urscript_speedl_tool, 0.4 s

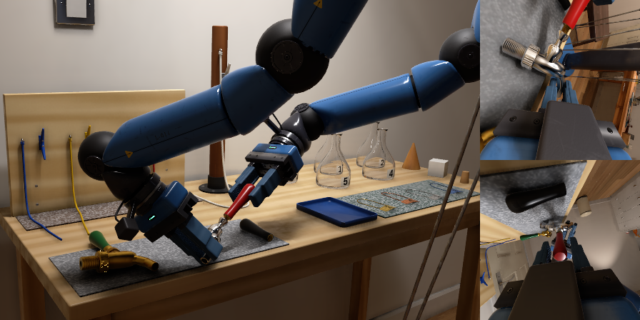R 19 267 903, -55 52 -65, 72 -10 -68, 40. L -40 327 779, 72 69 5, 62 -61 -49, 16. Camera 357, 1 22 98, 100 -3 0

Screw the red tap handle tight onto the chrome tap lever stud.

speedl(in_tool([-0.002, 0.000, 0.002, 0.01, 0.01, -2.08]), a=5) # right
rq_move(146) # right
speedl(in_tool([0.000, 0.000, 0.000, 0.00, 0.00, 0.00]), a=5) # left
rq_move(254) # left
